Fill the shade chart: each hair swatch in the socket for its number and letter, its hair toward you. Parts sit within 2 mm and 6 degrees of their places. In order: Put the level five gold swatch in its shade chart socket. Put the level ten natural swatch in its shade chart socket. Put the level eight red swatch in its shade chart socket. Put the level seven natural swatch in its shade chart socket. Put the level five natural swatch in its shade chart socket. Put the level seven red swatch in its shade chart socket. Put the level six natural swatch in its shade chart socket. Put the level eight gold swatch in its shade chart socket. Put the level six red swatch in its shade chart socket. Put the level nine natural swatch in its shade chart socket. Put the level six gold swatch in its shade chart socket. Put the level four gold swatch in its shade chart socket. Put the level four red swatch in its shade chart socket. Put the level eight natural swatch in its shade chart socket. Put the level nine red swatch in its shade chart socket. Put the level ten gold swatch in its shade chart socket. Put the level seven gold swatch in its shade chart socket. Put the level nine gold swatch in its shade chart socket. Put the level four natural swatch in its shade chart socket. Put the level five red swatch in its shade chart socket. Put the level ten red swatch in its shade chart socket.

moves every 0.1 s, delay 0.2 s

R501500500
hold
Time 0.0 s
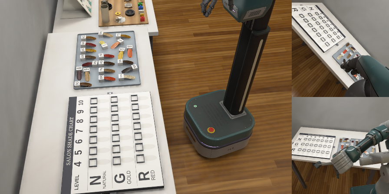C547 R578685546500600499407500464096t515488623i521606624m504606625r487607622l472604602e539632610

Ri501500500r500489501l500498501
Ri502500500m501500500r500458494l502476507
Rm502500500r502436467l506446496
Rm502500500r503447447l507438468
Ri501500500r502475452l504460454
hold
Rl501500485
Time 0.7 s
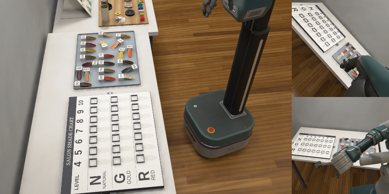C547 R578685546500600499407500464096t515488623i523606624m506606625r489544593l477552599e539632610

Ri500498501r500500498l501500494
R502496500t500506501i500491501m500494500l501500496
R502491500t500511501i500486501m500488500r500500499e505492506
R501490500t500511501i500488500m500488500e506490507
R501494500t500512500i500490499m500488500
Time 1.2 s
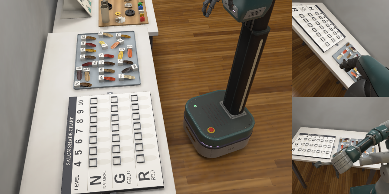C547 R578685546500600499407500464096t515489623i524603625m506605625r490540567l479539561e539631610

Rt500513500i500489500m500488500
Rt500513500i500488500m500488500
Rt500513500i500487500m500488500
Rt500512500i500489500m500488500
Rt500510500i500495500m500493500
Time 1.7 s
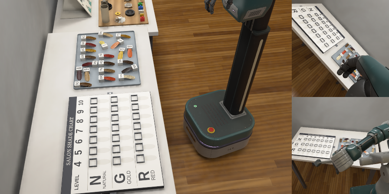C547 R578682546500600499407500464060t515508624i523582625m506585625r490540566l479539560e540629612

R503500500t500502500i500497500m500495500
Rt500502500m500497500
Rt500502500i500497500
Rt501514498i499492499m500493498r500501498l500500498
Rt500503500i500499500m500498500r500501500l501500500
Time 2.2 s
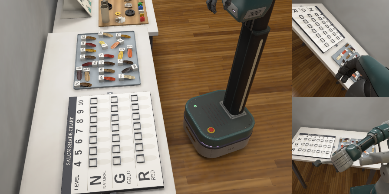C547 R578682546500600499407500464039t515519624i523572625m506574625r490540566l479539560e541629612

Rt500499500i500502500m500501500l501500500
Rr500500501l500500501 B505504500
B513509500
B523517499
B532523499
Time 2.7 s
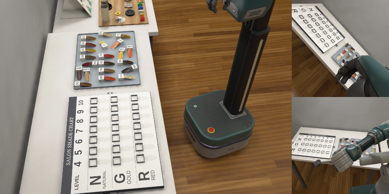C547 R578682546500600499407500464033t515523624i523571625m506572625r490541566l479539559e540629611

B540529498
B547533499
B552536498
B555539498
B557540498
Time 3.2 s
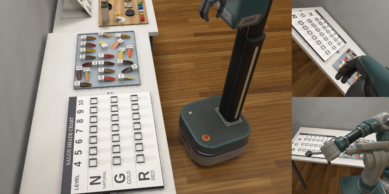C547 R566682528500600499406500465035t515522624i523572625m506572625r490541566l478539560e529629594

B557541498
B556540498
B554538498
B550535498
B544532499
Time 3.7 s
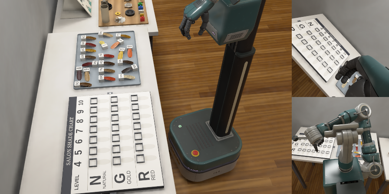C547 R546682499501600499406500466035t515522624i523572625m506572625r490541566l478539560e509629566

B537527499
B529521499
B521515499
B512509499
hold
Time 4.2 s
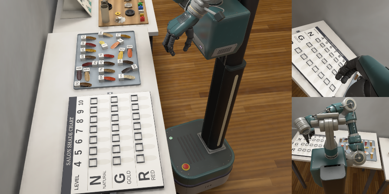C547 R531682477500600500406500466035t515522624i523572625m506572625r490541566l478539560e494629544

hold
hold
hold
hold
hold
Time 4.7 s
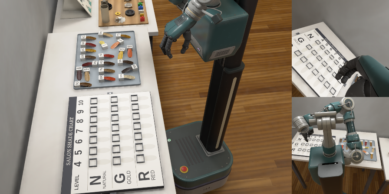C547 R529682475500600499406500466035t515522624i523572625m506572625r490541566l478539560e492629541

hold
hold
hold
R501500500
R499500499501499499500
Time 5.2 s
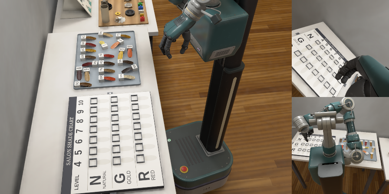C547 R528682475500600499406500466035t515522624i523572625m506572625r490541566l478539560e492629541

R497499499502497498500
R494498499503495496500
R492497499503493495500
R489497498504491494500e486511510
R486497498504490493500e484512513
R482497498504488492500e482516514
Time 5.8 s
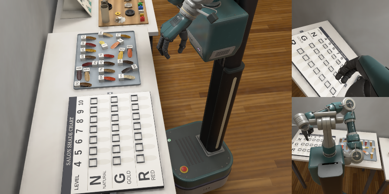C547 R526682475505600503408506460035t515522624i523572625m506572625r490541566l478539560e488632543

R478497498503486491500e479520516
R474498498503485490500e478523518
R470499500502483491500e478525520
R466501501501482491500e478527522
R461503502499481491500e479530524
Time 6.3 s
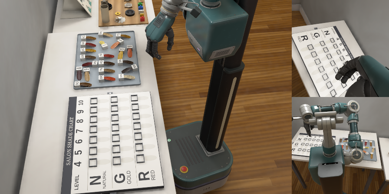C547 R516680474518598512422522442035t515522624i523572625m506572625r490541566l478539560e479640551

R457507504498481492500e480533525
R453511507496481493500e482535527
R450514509495481494500e484535528
R447519512494481496500e487535529
R445523515492482497500e489538530
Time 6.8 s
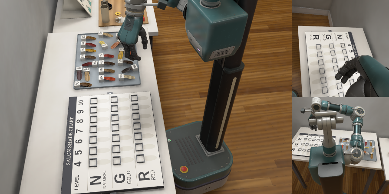C547 R495682476528594518449530420035t515522624i523572625m506572625r490541566l478539560e469655563

R445528518491483499500e492538531
R445532522491484501500e495536530
R446536525492485502500e498534529
R448538528492487503500e501531530
R451540531492488505500e503530530
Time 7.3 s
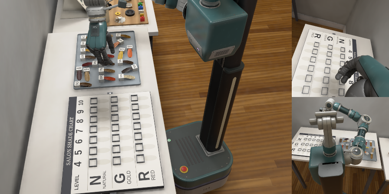C547 R466694485527595513477520405035t515522624i523572625m506572625r490541566l478539560e464674578

R455541533493489506500e505529528
R459541534494491507500e506524526
R463541535494492507500e507521525
R467537535495493508500
R473535534497494507500
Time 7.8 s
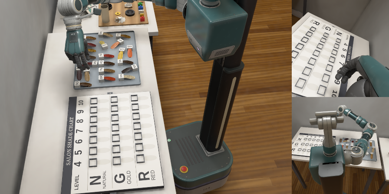C547 R441715500518598505496506400035t515522624i523572625m506572625r490541566l478539560e466688593

R477532531498495507500
R481528528499495506500
R485523524499496506500
R490518519499497505500
R493513515500498503500e504501508
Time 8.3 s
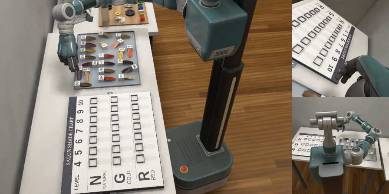C547 R425733517505600501506500400035t515522624i523572625m506572625r490541566l478539560e470697603

R496508509500499502500e502500504
hold
hold
hold
hold
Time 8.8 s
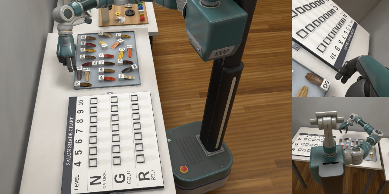C547 R421739524500600500509500400035t515522624i523572625m506572625r490541566l478539560e472699607

hold
hold
R502499500
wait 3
R502501492
R504505485
R505515482
R504523484
R503525490
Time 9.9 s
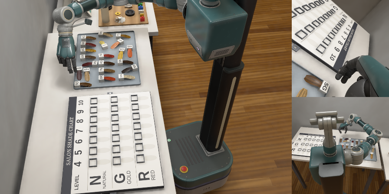C547 R422740522500600500509500400035t515522624i523572625m506572625r490541566l478539560e472699605

R502520495
R502511499
hold
hold
hold
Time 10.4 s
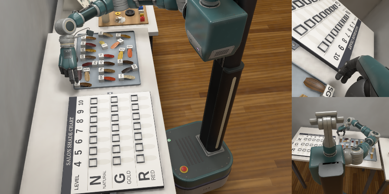C547 R422750517500600500509500400035t515522624i523572625m506572625r490541566l478539560e471704602

R501508499
R502517500500499501500
R502522500
R502519500t500503500i500498500m500498500e500505498
R501514499t500505500i500496500m500495500
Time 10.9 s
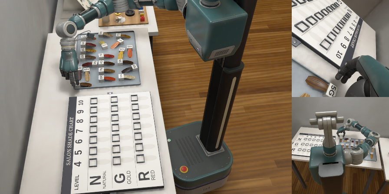C547 R423754517500600500509500400035t515522624i523572625m506572625r490541566l478539560e472706602

R501508500500500500500i500496500
Rt500504500i500496500m500495500
Rt500504500i500496500m500495500
Rt500499500i500498500m501500500
Rt500505499m500499499
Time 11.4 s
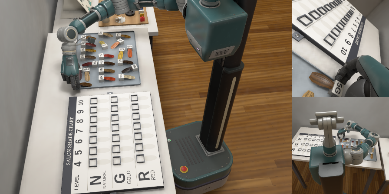C547 R423760517500600500509500400026t515526624i523567625m506568625r490541566l478539560e472707602

R501499500t501511497i500497499m500497498r500500497l501500497
R501493499t501515496i499495498m500494498
R502484498i499494498m500494498r500500497
R505473492i499492498m500493498r500500497l501501497
R510468484
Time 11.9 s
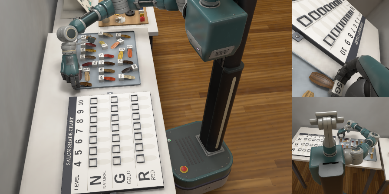C547 R422758517500600500509500400024t515528624i523567625m506567625r490540563l479539557e472707602

R518473469r500500497
R526483456r500500497l500500498
R530492449e491497474
R531496448e491497471
R531499448r500501498l500501498e492499468
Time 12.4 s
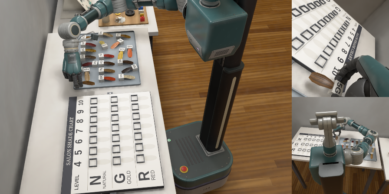C547 R430747503500600500510500400023t515528624i524566625m507567625r490540560l479540554e469703597

R530500448e493501465
R530500448
R530500449r500501499l500501499
R531499449
R531499449
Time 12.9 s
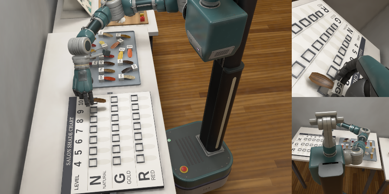C547 R445746477500600500510500400023t515528624i524566625m507567625r490541557l478541552e465703581

R531499448r499501499e502497455
R530500448e504495453
R530500449
R530500449
R529501451
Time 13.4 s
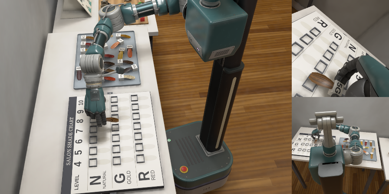C547 R460747451500600500510500400023t515528624i524566625m507567625r490542556l478542551e465702558

R527505454
R520512468
R512516482
R504512494
hold
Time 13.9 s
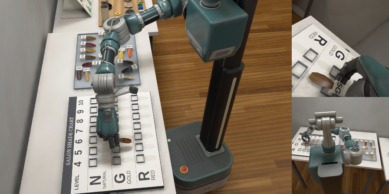C547 R472750429501600501510501400023t515528624i524566625m507567625r490542556l478542551e472703536

hold
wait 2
R501500500
R501500501
hold
hold
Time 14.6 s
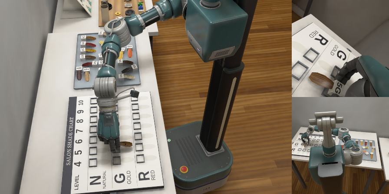C547 R472752428500600500510500400023t515528624i524566625m507567625r490542556l478542551e473704534

Rt502513497m499493498
hold
R501500500
R502503500500501500500e500498499
R503506500500502500500
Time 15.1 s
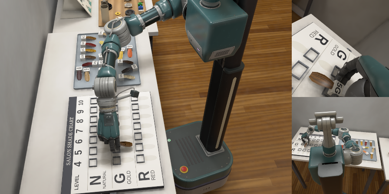C547 R472752428500600500510500400023t516528624i523566625m506566625r490542556l478542551e473704535

R503508500
R502508500
R501507500
R501506500t501510498i500495499m500496499
Rt500503500i500498500m500498500
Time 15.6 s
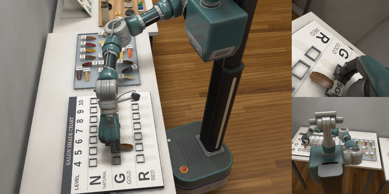C547 R473755428501600500508500400023t516528624i523566625m506566625r490542556l478542551e473705535

R501503500t500499500i500501500m500501500
Rt500499500
Rt500498500i500502500m500502500
Rt500498500i500503500m500503500
Rt500496500i500504500m500504500
Ri500502500r500499502l500499501
Ri500501500l501498503
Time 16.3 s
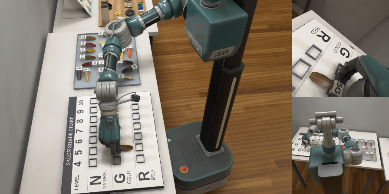C547 R473757428500600500508500400029t516525625i524569625m506569625r490542556l478542551e474706534

R501495501i500501500r500498506l501498506
R501488501r500499504l500500504
R501480507l500499503
R501475516r500500502l500500502
R501477532
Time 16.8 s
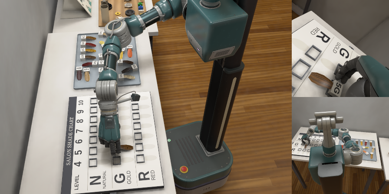C547 R473755428501600500508500400035t516522625i524572625m506572625r490540561l478540556e473705535

R500485546t499500500r500500502l501500502
R500493556r500500502e484497554
R500498558r500500502e488499555
R501500558r500500502l500500501e492499556
R501501557
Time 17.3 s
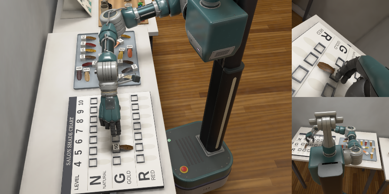C547 R473746446500600500508500400035t515522625i524572625m506572625r490540564l479539558e466702552

R501500557500499500500
R501500557
R501500557
R501500557501499499500
R501500556e515493556
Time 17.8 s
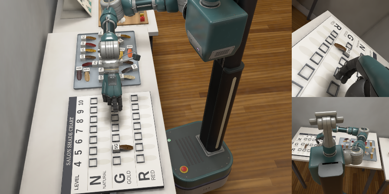C547 R472746475499600499508499400035t515522625i524572625m506572625r490540566l478539559e465702582

R501500556
R500500556
R500500557
R501500555501499500500
R501501553
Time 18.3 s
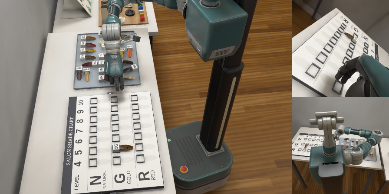C547 R472746505500600499509499400035t515522625i524572625m506572625r490540566l478539559e474699611

R501505542
R501511527
R501511512
R501506504
R501501500500500500500
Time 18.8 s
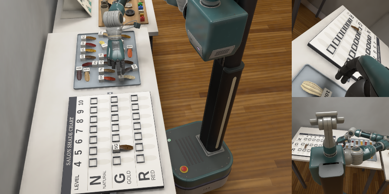C547 R472748528499600499510499400035t515522625i524572625m506572625r490540566l478539559e489697631

hold
hold
R501505500
R500513500
R501520500
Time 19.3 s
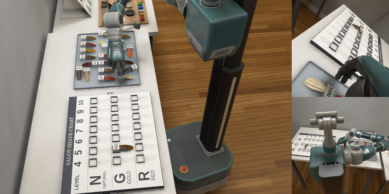C547 R472750529500600499510499401035t515522625i524572625m506572625r490540566l478539559e490697632

R501522499t500501500i500499500m500499500
R502518499t500506500i500495500m500495500
R501511499
R501505500t500505500i500495500m500495500
Rt500505500i500495500m500495500
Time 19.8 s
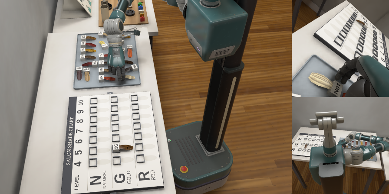C547 R472759529500600500510500401030t515525625i524569625m506569625r490540566l478539559e490700631

Rt500503499i500499499m500499499
Rt501508498i499496499m500497499r500500499l501500499
Rt501514496i499494498m500495497r500500497l501500497
R501496499t501514496m500493498
R502489499t501514496i499492498r500500497
R500480496m500493498r500500497l501500498e498491500
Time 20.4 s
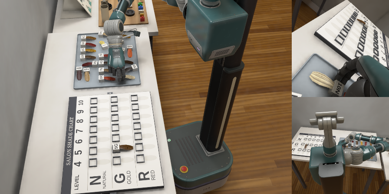C547 R472760530500600499510500401024t515528624i524567625m506567625r490540564l479539558e490700631

R497472493l501501498
R489471482r500500497l500501498
R479477468r500501497l500500498
R472486458
R470494455r500501497l500501498
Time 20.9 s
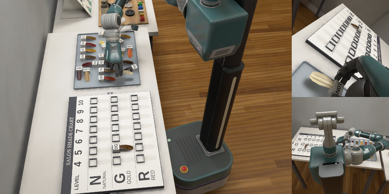C547 R469749525499600499510499401023t515528624i524567625m506567625r490540560l479540554e488697629

R470498455e473502457
R471499455
R471501456500501501500r500501499l500501498
R473504459
R479509468
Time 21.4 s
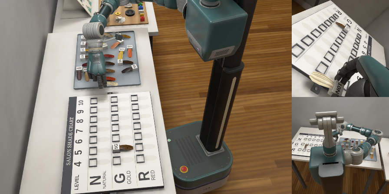C547 R453746502500600500510500401023t515528624i524567625m506567625r490541557l478541552e473699607

R488514480
R496513492
R499507498
hold
hold
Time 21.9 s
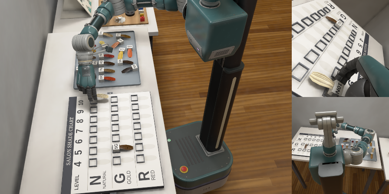C547 R445751491500600500509500400023t515528624i524567625m506567625r490542556l478542551e468703592

hold
hold
hold
R502499499
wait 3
R502503500
R502507500500499500500
R501509500
R501508499
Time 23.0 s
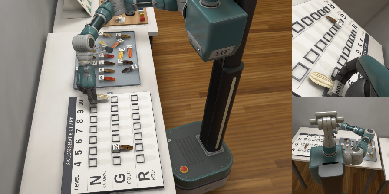C547 R445752491500600499509499400023t515528624i524567625m506567625r490542556l478542551e468703592

R501507499
R501506499t501510498i499494499m499494498r500501499
R501504500t500503499i500498499m500498499r500501500
R502503500t500499500i500501500m500501500r500499500
Rt500499500i500502500m500502500r500499500
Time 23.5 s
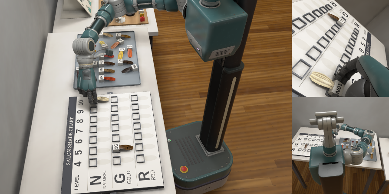C547 R445756491500600499510499401023t515528624i524567625m506567625r490542556l478542551e468705592

Rt500499500i500502500m500502500
Rt500498500i500503500m500503500
Rt500497500i500504500m500504500
Rt500497500i500502500m500503500r500500502l500499501
R501497499t501497500i500501500r500500504l500499503
R501491499r500499503l501497504
